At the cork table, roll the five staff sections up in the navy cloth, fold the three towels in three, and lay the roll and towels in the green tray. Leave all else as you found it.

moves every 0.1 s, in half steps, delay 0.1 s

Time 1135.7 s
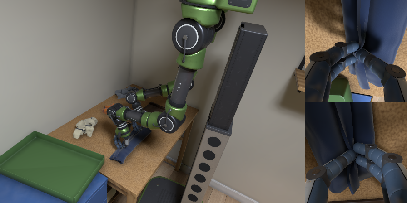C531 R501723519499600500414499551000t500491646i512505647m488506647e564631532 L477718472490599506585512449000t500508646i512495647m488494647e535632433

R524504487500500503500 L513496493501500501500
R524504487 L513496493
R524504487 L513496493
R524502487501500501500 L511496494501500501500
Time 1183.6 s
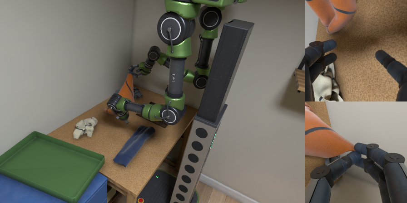C531 R481645574427553543454415527000t500499644i512506646m488501646e593631547 L471700521489567573570557458060t500539646i512463646m488462646e538631447

hold
hold
hold
hold
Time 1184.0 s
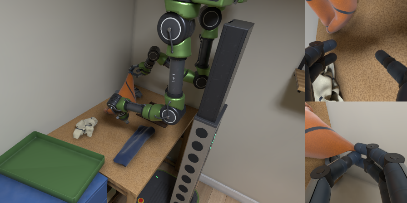C531 R481645574427553543454415527000t500499644i512506646m488501646e593631547 L471700521489567573570557458060t500539646i512463646m488462646e538631447

hold
hold
hold
hold
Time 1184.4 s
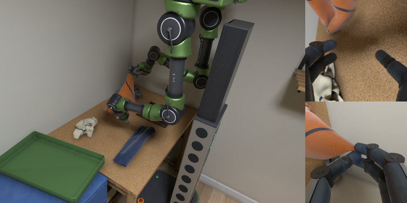C531 R481645574427553543454415527000t500499644i512506646m488501646e593631547 L471700521489567573570557458060t500539646i512463646m488462646e538631447

hold
hold
hold
hold
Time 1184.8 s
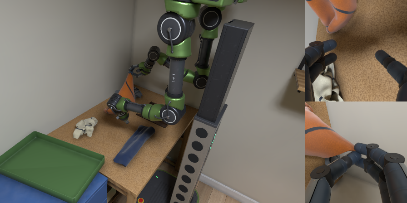C531 R481645574427553543454415527000t500499644i512506646m488501646e593631547 L471700521489567573570557458060t500539646i512463646m488462646e538631447

hold
hold
hold
hold
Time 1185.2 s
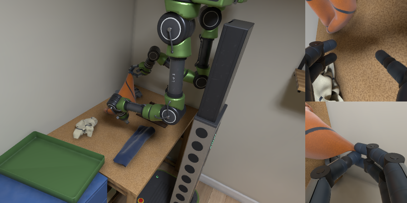C531 R481645574427553543454415527000t500499644i512506646m488501646e593631547 L471700521489567573570557458060t500539646i512463646m488462646e538631447

hold
hold
hold
hold
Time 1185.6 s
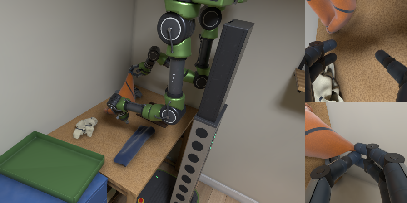C531 R481645574427553543454415527000t500499644i512506646m488501646e593631547 L471700521489567573570557458060t500539646i512463646m488462646e538631447

hold
hold
hold
hold
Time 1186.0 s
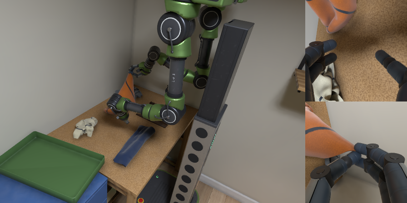C531 R481645574427553543454415527000t500499644i512506646m488501646e593631547 L471700521489567573570557458060t500539646i512463646m488462646e538631447

hold
hold
hold
hold
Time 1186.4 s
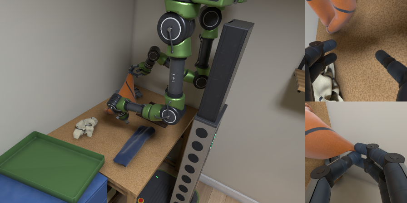C531 R481645574427553543454415527000t500499644i512506646m488501646e593631547 L471700521489567573570557458060t500539646i512463646m488462646e538631447

hold
hold
hold
hold
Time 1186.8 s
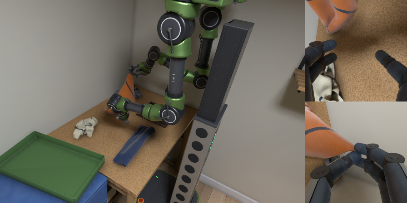C531 R481645574427553543454415527000t500499644i512506646m488501646e593631547 L471700521489567573570557458060t500539646i512463646m488462646e538631447

R501500499500504500500 L503500500501502501500
R503498500500506500500 L506498500500502503500
R501498501500514500500 L507498501500504506500
R501496504500520500500 L511498503500504508500
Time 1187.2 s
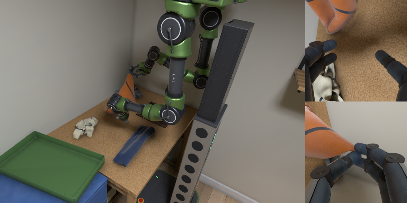C531 R481645574428553545455415528000t500499644i512506646m488501646e593631547 L471700521489567573570558458060t500539646i512463646m488462646e538631446

R501496507500526500500 L513498504500506511500
R501494507500530500500 L514496506501506513500
R501494510500532500500 L517496506500506514500
R501496507500534500500 L517496506501506516500
